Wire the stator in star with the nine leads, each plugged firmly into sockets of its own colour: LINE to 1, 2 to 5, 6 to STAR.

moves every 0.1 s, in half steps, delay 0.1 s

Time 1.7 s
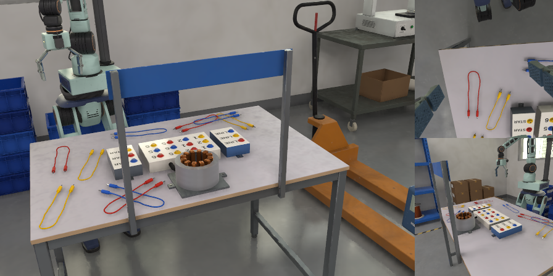C525 R349620674499600500585501552138e351512754

hold
R500494500
R500482500e500482500
R500466500e501464498
R500454500e500456500
R500448500e499458504
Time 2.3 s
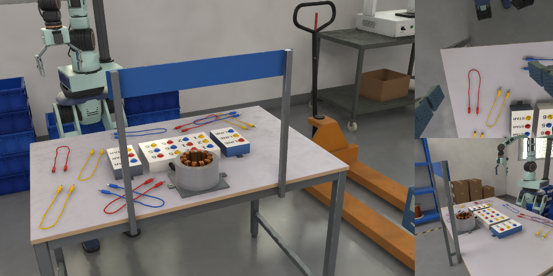C525 R349613674499600500585501552138e351506754

R500452500e499458504
R500462500e500460500
R500462500e501460498
R500464500e500460497
R500476500e501462493
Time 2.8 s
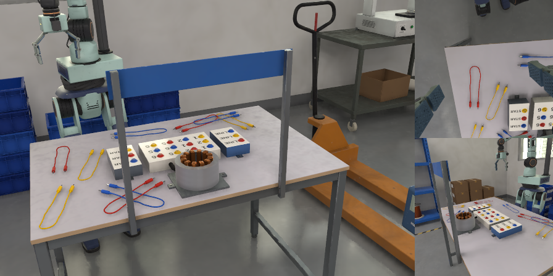C525 R349602674499600500585501552138e351497755

hold
hold
hold
hold
hold
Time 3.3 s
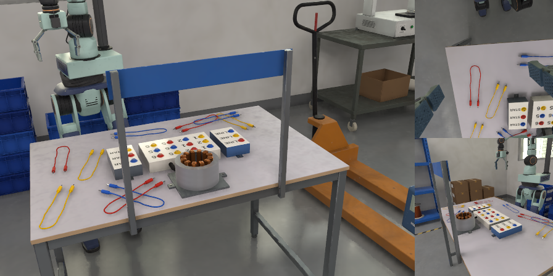C525 R349600675499600500585501552138e351492754

R500498500 B502501499
B510503493
B523506483
B538510474
B549513467
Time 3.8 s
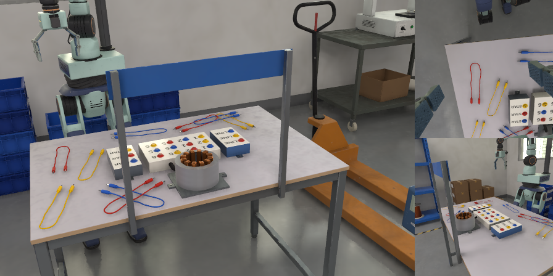C525 R352600668500600499587501549138e357492748

B554514463
B554514462
B551513464
B543511470
B531508479
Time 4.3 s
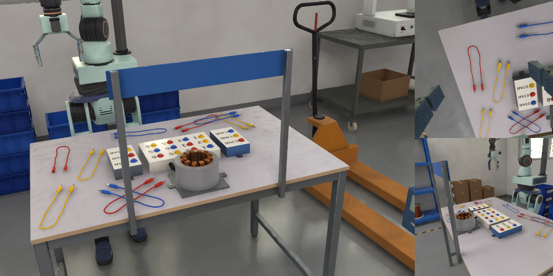C525 R360600647499600500593501536138e375492725

B516504488
hold
hold
hold
hold
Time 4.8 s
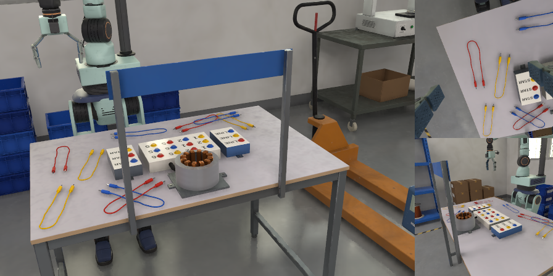C525 R360600645499600500594501534138e378492722

hold
hold
R506512497504502502460
R514528491508504502460
R523550483514506503460
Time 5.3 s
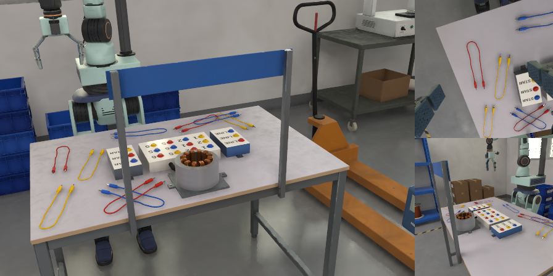C525 R361603644499600503594500533127e377493718

R530570478518508505460
R535582473521510507460
R539586473521512507460
R539588473522512505460
R539588473522512505460
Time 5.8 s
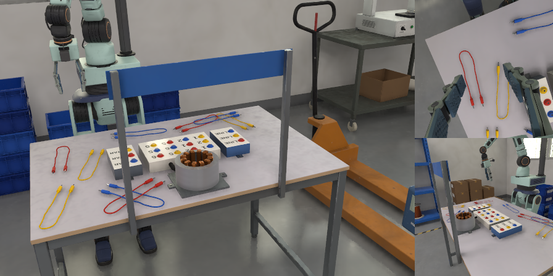C525 R371625637494597523597500523055e378500687

R540590472522512505500
R540590472523510503500
R539588473523510503500
R538588472521512502500
R538590472521512502500
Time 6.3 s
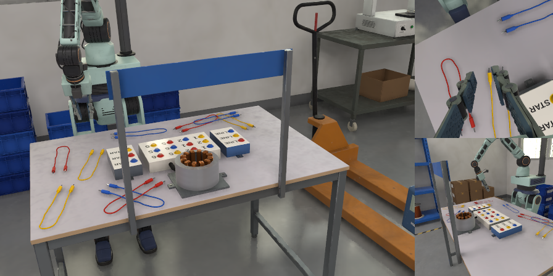C525 R382650629494589546599500512030e383524656

R537588474522512501500
R536586476522510501500
R530576478518510501500
R525558484513508500500
R515536490507504499500
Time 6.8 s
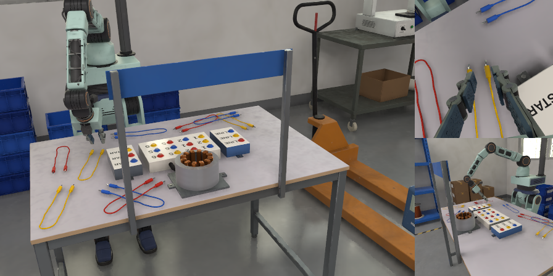C525 R391672623498577563600500503030e387554639

R507516495503502499500
hold
hold
hold
R497504505498500499494
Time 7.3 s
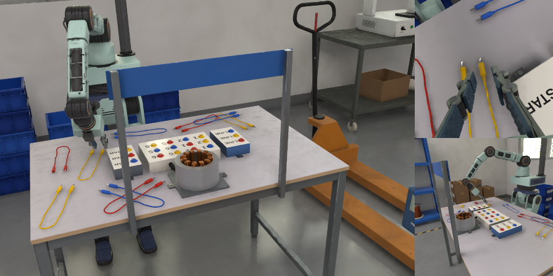C525 R392674622499576564600500502030e387558638

R497512514
R496520525499502502500
R496524532
R496524528498502499500
R496522520
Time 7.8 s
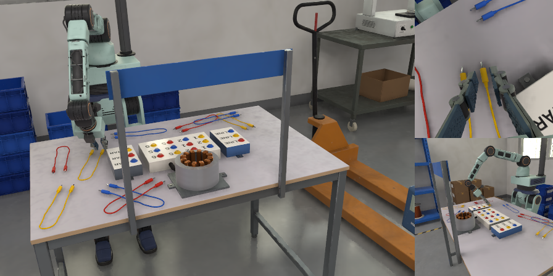C525 R391679628499577564600500501024e387556639

R497520510
R501516503
R500512500
R500508500
hold
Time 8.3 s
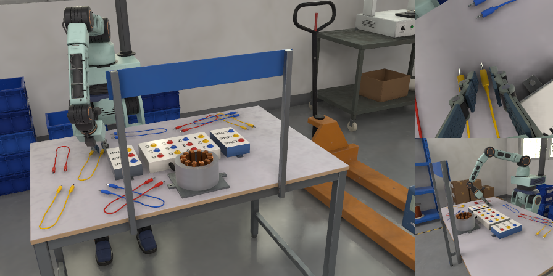C525 R391683630500577563600500501024e386559638

hold
hold
R500502500
R500504500
R500506500
R500508500
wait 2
R500506500
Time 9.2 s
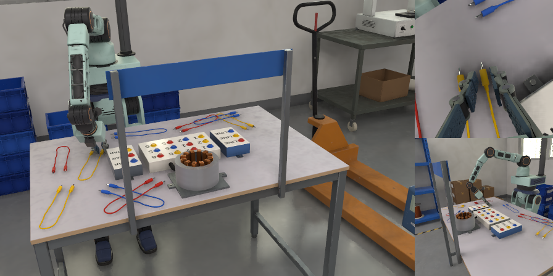C525 R391683630499577564600500501024e387559638

R500504500
hold
hold
R500504500500500500476
hold
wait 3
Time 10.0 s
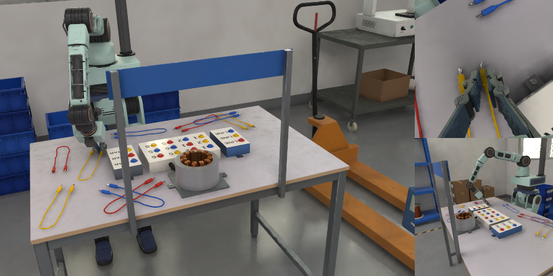C525 R390683630499577564600500501011e387559638

R502502501
hold
hold
R502490501
R504478502498500499500
R509458505496500500500
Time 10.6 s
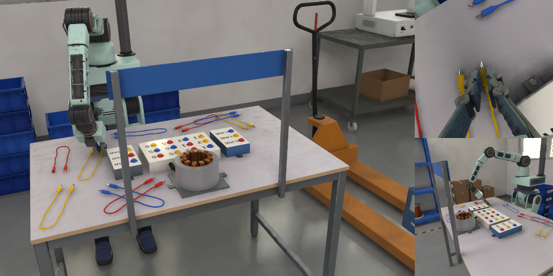C525 R391682630500577563600500501011e387557639

R521442511493498501500
R540436524487496500500
R557434533479496500500
R566432538475496500500
R570436540475496500500
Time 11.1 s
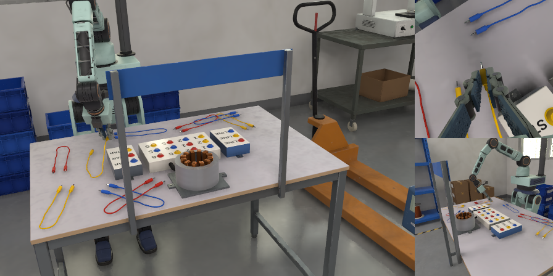C525 R401666635498586552600500503011e393531652

R571436541476496498500
R572438543476496498500
R574440544474496497500
R575446543473494499500
R577466543471494498500
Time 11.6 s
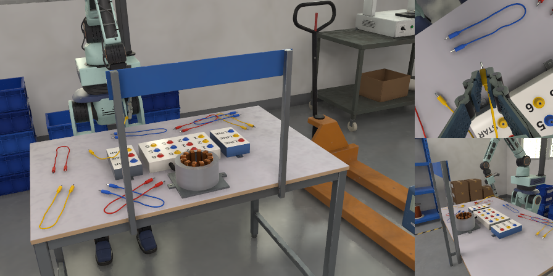C525 R421649647498596528600500507011e400509677

R582488546470496497500
R584506550470496497500
R584520550468494496500
R585526548468494496500
R584526550469494495500e570506565
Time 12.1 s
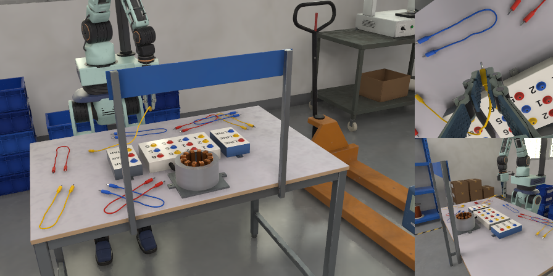C525 R444649660499600498599501513011e413504695

R581526548469494495500e571512570
R577524546472496494500e574520583
R576524545472496494500e578528599
R575522542471496496500e575536613
R573520537471496496500e569546626
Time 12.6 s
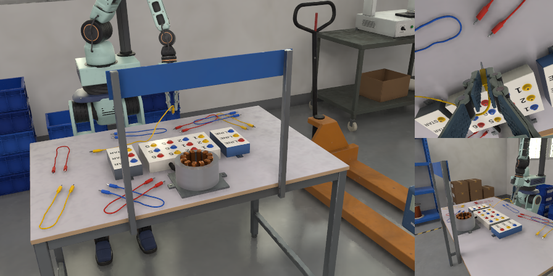C525 R466655673504596471598501517011e433511719

R569516524470496493500
R563504502468494492500
R548486467466494491500
R535472435466494491500
R525464416466494491500
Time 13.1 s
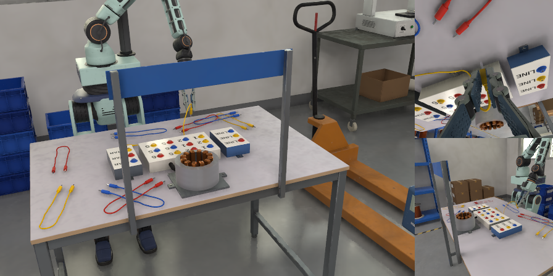C525 R482656672512583445598500522011e444527751

R518462412468496492500
R517468418470496493500
R514478432474496493500
R509490455482498495500
R503498477490500497500
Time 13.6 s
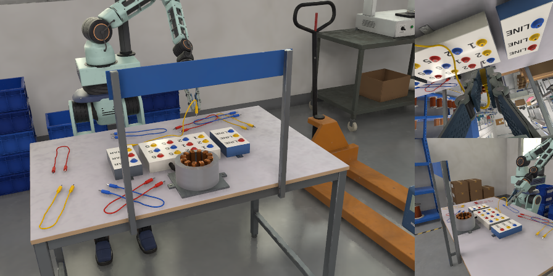C525 R488648652520565427596500526011e450548768

hold
hold
hold
hold
hold
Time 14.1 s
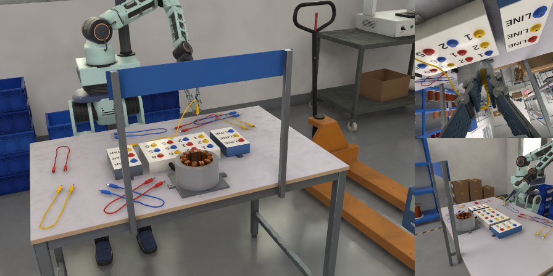C525 R488648650520563425596500526011e451551769

R498500499
R497502501
hold
hold
hold
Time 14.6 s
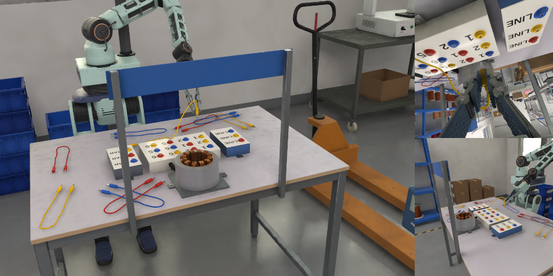C525 R488648650520563425596500526011e451552769

R503512495
R506528489
R509540484
R511548483
R510550485
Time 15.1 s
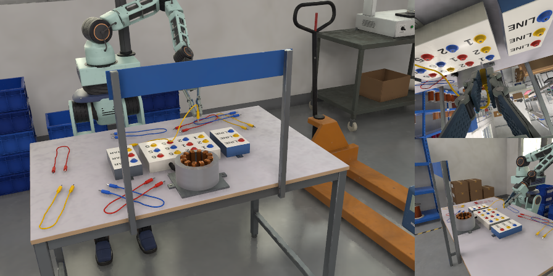C525 R489655648520563425597500526011e455560768

R509546487
R505532491
R502520496
R500514500
R499512502e501516503
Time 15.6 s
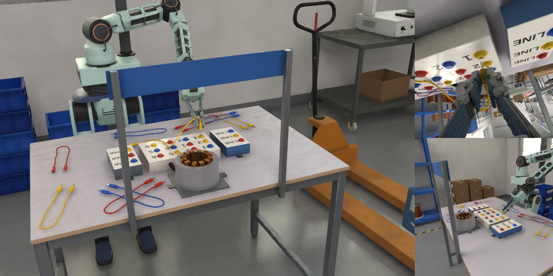C525 R491665645520563425597500526011e458569767

R500510500e501514503
R502508501e500510504
Re501506498
hold
hold
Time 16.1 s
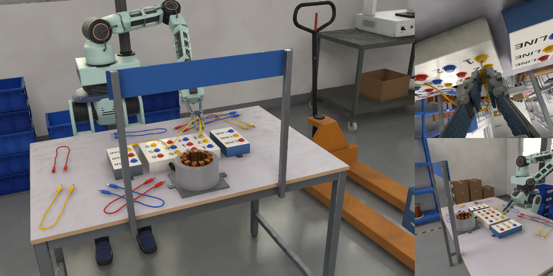C525 R490666645520563425597500526011e458572768

hold
R502500501
R502496501
R502492501503500499500
R502492501
R502500501
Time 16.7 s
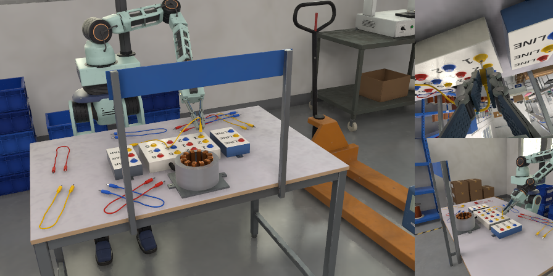C525 R491665646520564426597500526011e458570767

R500508500
R500510500
R500508500
hold
R500502500
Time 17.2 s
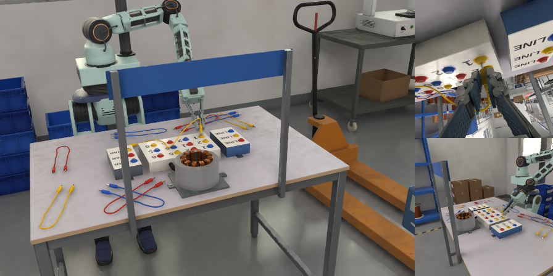C525 R491667646520564426597500526011e458571767

hold
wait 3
R502500501
hold
hold
R502508501
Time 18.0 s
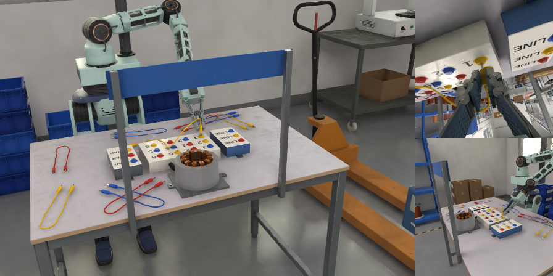C525 R491667646520564426597500526011e458571767

R502516501
R501520503
R501522503
R501524503
R501524503
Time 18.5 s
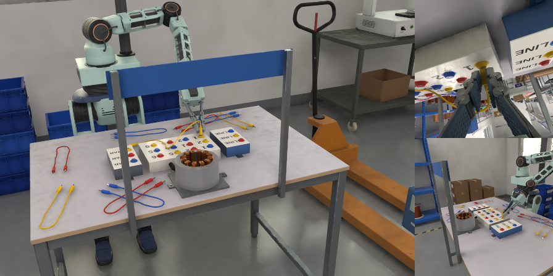C525 R491670646520563425597500526011e458576768

R501516503
R501512503
R502502501
R502492501
hold
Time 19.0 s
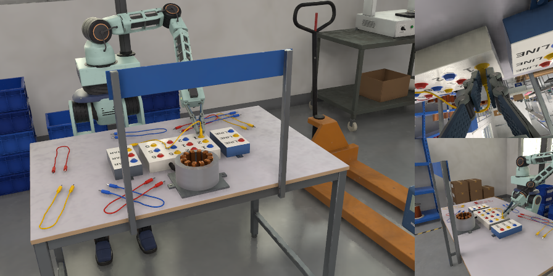C525 R491670646520563425597500526011e458574767

R500492500
hold
hold
R502494501
R502498501498500499510
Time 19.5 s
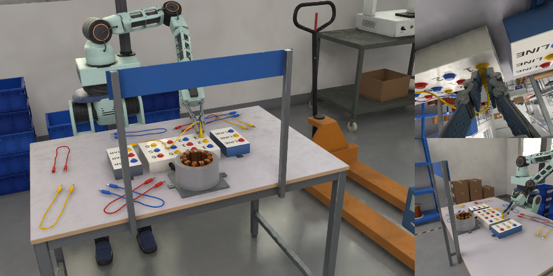C525 R491670646520564426597500526011e458573766

R502500501498500499509
hold
hold
hold
hold
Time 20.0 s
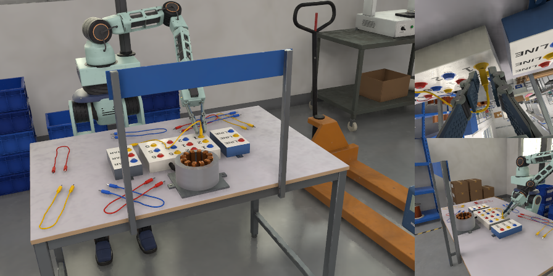C525 R491670646520564425597500526020e458574767

Re502490496
Re504482488
R500500500e504482488
Re503484490
Re503486490
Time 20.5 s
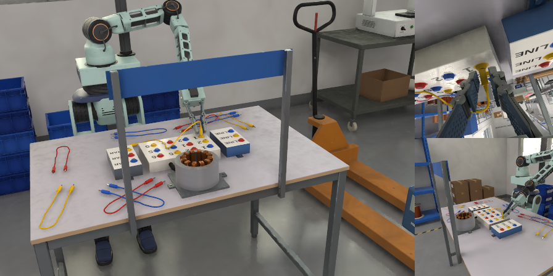C525 R491670646520564425597500526020e459570764

Re503486490
hold
Re503484486
R500500500
Re502484488
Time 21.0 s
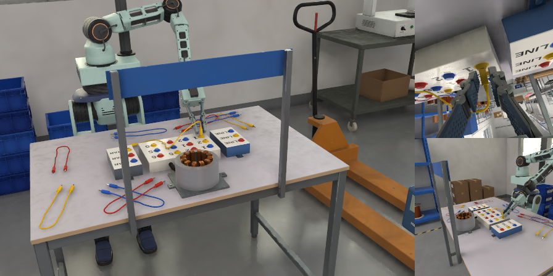C525 R491670646520564426597500526020e460567762

Re503482486
Re503480486
Re503480481
R500500500e503476477
Re504472472
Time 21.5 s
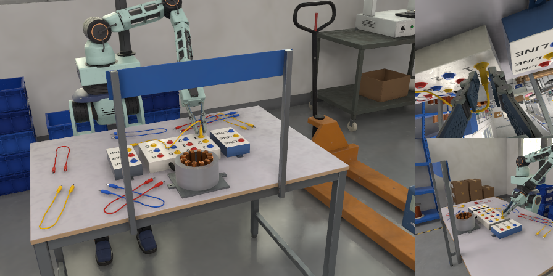C525 R491670646520564426597500526020e461562757

Re504466463
Re504460450
Re504454438
R498496504500498500504e499458447
R497492510e495472479
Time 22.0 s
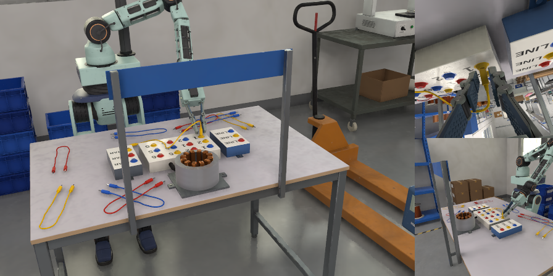C525 R491669646520564426597500526020e461551744

R495482522e488478514
R492468536e477472538
R486452547e466462554
R486438556e453450561
R483428557502500501506e442430544
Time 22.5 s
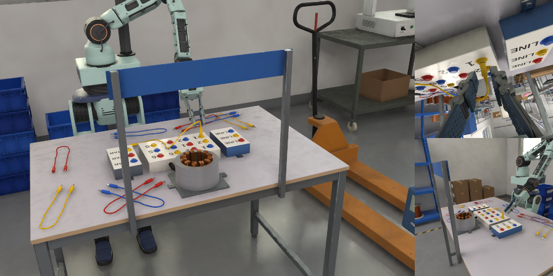C525 R489662653521564426596499527024e457545751

R477424547505498503500
R473414529511494506500
R468412508519490508500
R464422494525486509500
R464446487525484509500
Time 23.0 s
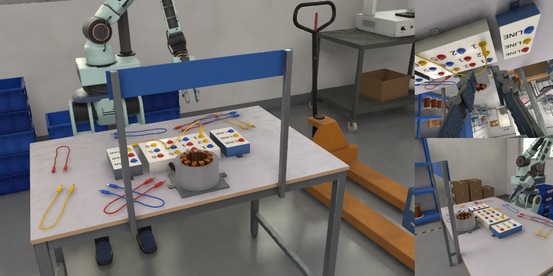C525 R482638664523572435594500533030e431513747

R466460484524484511500e411418375
R469474486524486511500e417440376
R472486485520488509500e436464404
R476496489518486509500e450480423
R476496489519486510500e455486435
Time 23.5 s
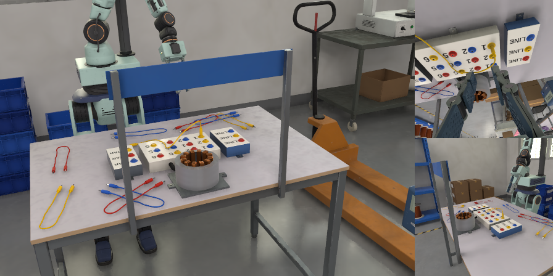C525 R473630660524585453590499544030e414500724

R474496488519488510500e459492442
R472498489520486513500e463496446
R473500488520484513500e470500450
R472500489520484513500e473502449
R472500489520486513500e475506446
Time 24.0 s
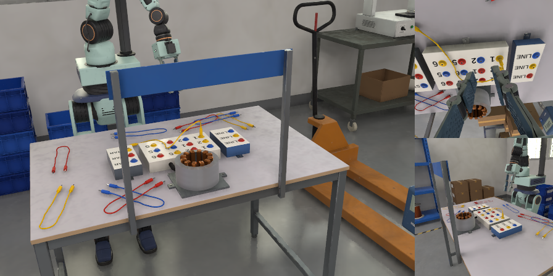C525 R466629657518595474583500556030e402498705

R471500487522486514500e473510440
R471500487521484516500e474514438
R471500487521484516500e479516439
R461500484525480520500e482524427
R452502479529476527500e486538413
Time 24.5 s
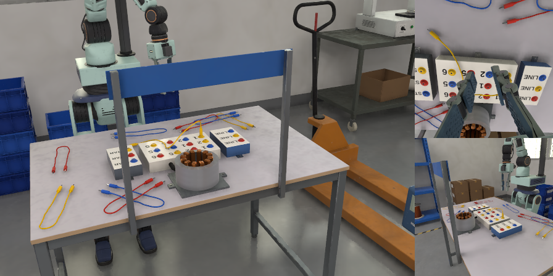C525 R457629653506600495573499568030e396502688

R450512475530474532500e492554400
R451528478528474533500e501568396
R456554481524476531500e509584394
R459576483521478529500e515602392
R461590484518480530500e516618398
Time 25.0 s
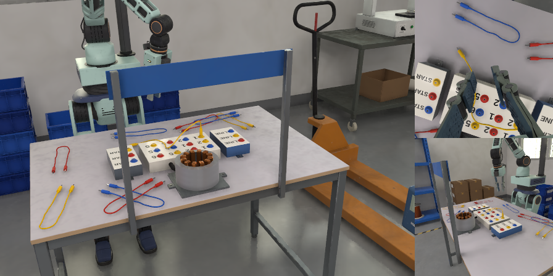C525 R444637647475595519556498583030e396523660

R461594484516480529500e519628410
R462598486513480530500e524634426
R465596488513480527500e539618453
R471590491510484524500e547596475
R479576493505488516500
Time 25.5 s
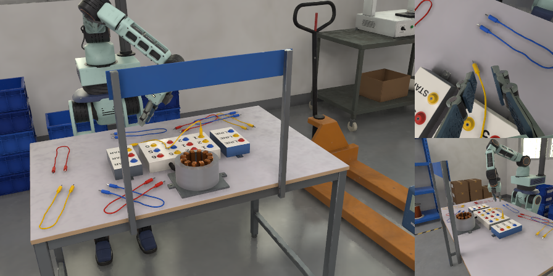C525 R434663643447581526540498592030e405556642

R490550497501494507500
R496528500499496502500
R498512499
R500504500500500500500
hold
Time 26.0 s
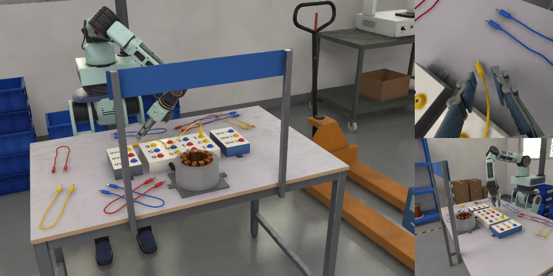C525 R431674643441577524536499593030e408562642

hold
R492506502497496501494
R479514505496492500500
R468522508496486500500
R462526507498484499500
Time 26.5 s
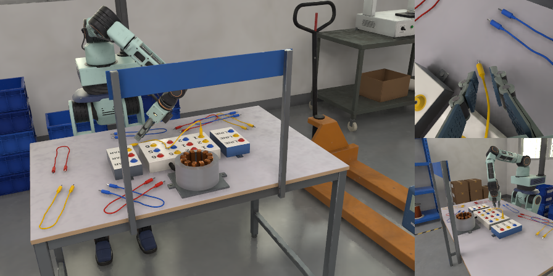C525 R428676643440577520532501595024e408562642

R470526504500488500500
R481522501500492500500
R492518502
R497512501
R500506500
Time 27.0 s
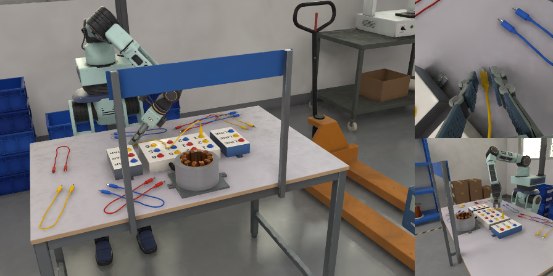C525 R423682644438577515524501597024e407563641

hold
R500500500500500500476
hold
hold
hold
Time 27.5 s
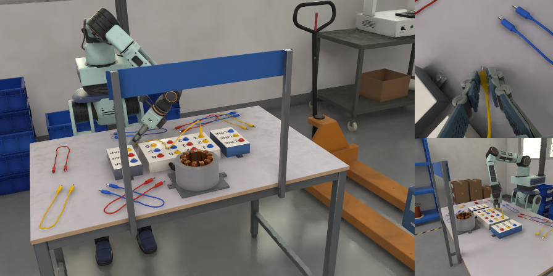C525 R423682644438577515524501597011e407564641

hold
hold
hold
R500506500
R500512500
hold
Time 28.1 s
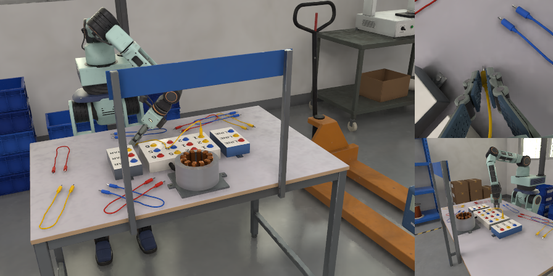C525 R423683644438577515524501597011e407564641

hold
hold
hold
R498496499
R498482499
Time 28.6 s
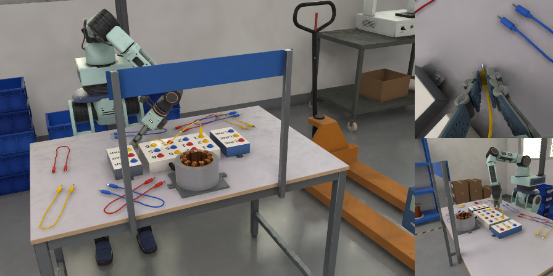C525 R423683644438577515524501597011e407564641

R503454499499502497500
R509432500500504496500
R518414501499506493500
R525404500498510492500
R530400500498512492500
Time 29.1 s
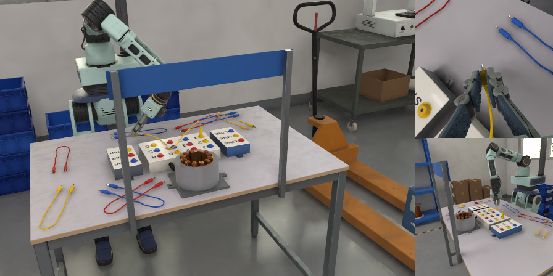C525 R426666644443580516527501596011e401549644

R533402502497514489500e461450513
R536406501496514486500e456460510
R541414499494516486500e458472507
R556438501492522482500e469480506
R572462502490528476500
